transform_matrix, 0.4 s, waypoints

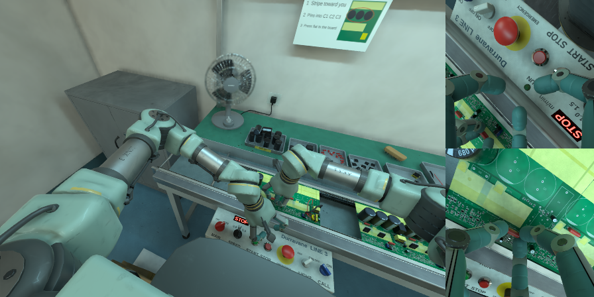R 511 -1 95, 6 5 -100, 4 -100 -4, 11, tips 0 -24 147, 8 4 147, -7 4 146. L 380 4 106, 5 -46 -89, -91 35 -23, 36, tips 0 26 133, 22 -13 132, -23 -13 132. Base. Head 22 42. Camera 104 75 681, 68 26 -68, 38 -93 3
right matrix: 0.998 0.036 0.059 0.511 0.034 -0.998 0.045 -0.001 0.061 -0.043 -0.997 0.095; gripper: 0.011; thumb: 0.000 -0.024 0.147; index: 0.008 0.004 0.147; middle: -0.007 0.004 0.146
left matrix: -0.416 -0.908 0.050 0.380 -0.817 0.348 -0.460 0.004 0.401 -0.233 -0.886 0.106; gripper: 0.036; thumb: 0.000 0.026 0.133; index: 0.022 -0.013 0.132; middle: -0.023 -0.013 0.132
base: 0.000 0.000 0.000
head: 0.385 0.734

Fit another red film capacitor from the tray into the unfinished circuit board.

right matrix: 0.999 0.018 0.036 0.510 0.017 -0.999 0.033 -0.001 0.037 -0.033 -0.999 0.092; gripper: 0.000; thumb: 0.000 -0.014 0.143; index: 0.002 -0.002 0.143; middle: 0.000 -0.002 0.142
left matrix: -0.416 -0.908 0.050 0.379 -0.817 0.349 -0.460 0.004 0.400 -0.232 -0.887 0.107; thumb: 0.000 0.027 0.133
head: 0.384 0.734
